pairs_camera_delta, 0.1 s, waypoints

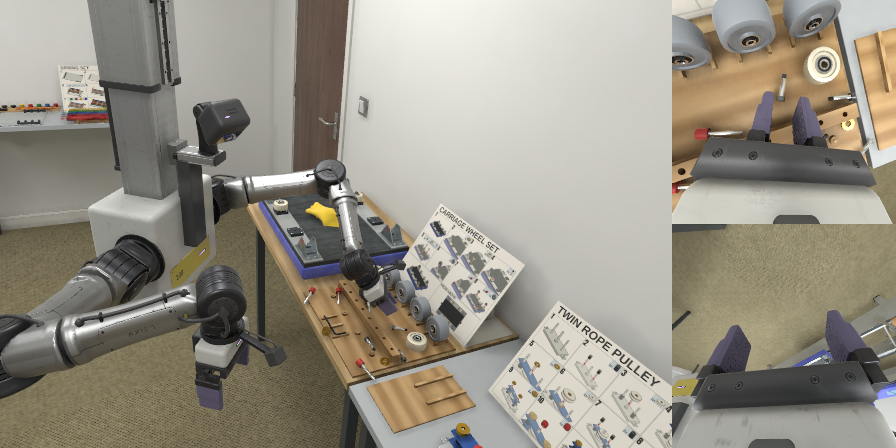R -190 264 803, -7 89 46, -23 43 -87, 94. L 160 244 1388, 58 73 35, -5 46 -89, 27. Base. Camera 932, 7 -88 -46

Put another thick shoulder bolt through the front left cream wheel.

R: position x=+0 y=-1 z=+0 | L: position x=+4 y=+10 z=+5 rotation rx=-0.7 ry=-0.7 rz=+0.1 | base forward=+0 left=+0 turn_left=+0.0
